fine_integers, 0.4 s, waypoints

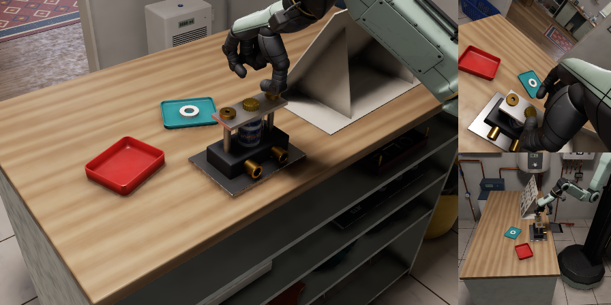R 595 57 199, 0 1 -100, 98 -22 0, 24, tips 23 27 129, 22 86 130, 8 53 90, -13 48 80. Camera 208 685 628, 45 -64 -62, -81 -58 2
59508,5695,19901,-24499,-19581,-49,2355,2267,2671,12879,2240,8609,12991,804,5264,8977,-1333,4828,7976

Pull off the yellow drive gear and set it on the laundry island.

60355,1777,18537,-24778,-19250,64,2324,2205,2631,12833,2232,8675,13016,805,5271,8979,-1334,4895,7969
